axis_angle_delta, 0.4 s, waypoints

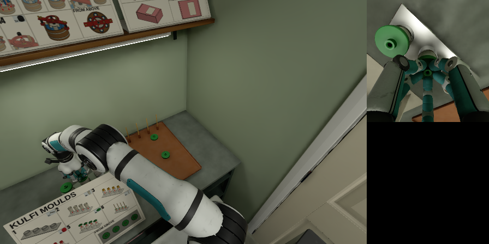R 687 304 105, 1 1 -100, 0 -100 -1, 19, tips 0 -18 145, 16 -5 146, 10 14 145, -11 14 146, -16 -6 145. Base. Camera 11 142 912, 59 -42 -69, -57 -82 0

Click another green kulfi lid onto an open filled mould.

position: -0.1 -0.1 1.2; gripper: 2.4; thumb: 0.0 -0.2 0.1; index: 0.3 -0.1 0.1; middle: 0.1 0.2 0.1; ring: -0.1 0.2 0.1; little: -0.3 0.0 0.1
base: 0.0 0.0 0.0
